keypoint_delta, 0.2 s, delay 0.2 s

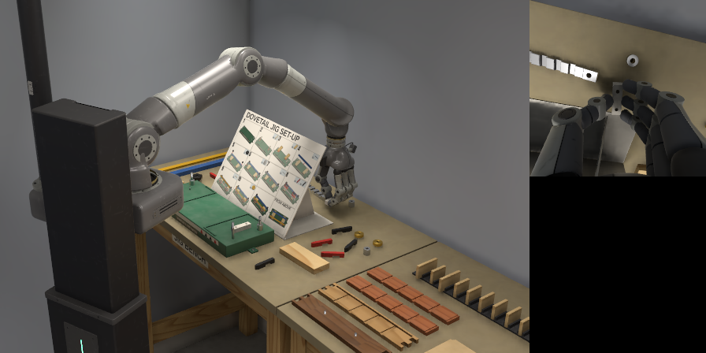R 224 1001 2115, 0 100 0, 70 0 -72, 12, tips 0 -20 176, 30 16 178, 0 16 178, -30 16 178. Base. Camera 1053, 0 40 91, 100 0 0

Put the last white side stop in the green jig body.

R500423500508500491492501508t500511496i500495498m500493497r500494498 B500500500
